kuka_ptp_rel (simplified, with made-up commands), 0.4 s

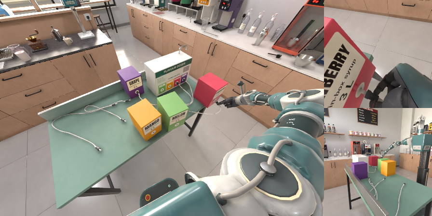R joints 66 81 -118 52 -12 31 -165, 428 -645 48, 42 60 -68, 31 -80 -51, 2, tips 15 34 125, 16 58 125, 7 45 62, -10 43 56, -22 42 51. Torso joints 831. Base. Camera 120 -38 684, 56 -24 -80, -40 -92 0

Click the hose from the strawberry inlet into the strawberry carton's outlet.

PTP_REL {A1 0.38, A2 -0.08, A3 -0.12, A4 0.04, A5 -0.55, A6 -0.03, A7 0.54}
GRIP(0.0)
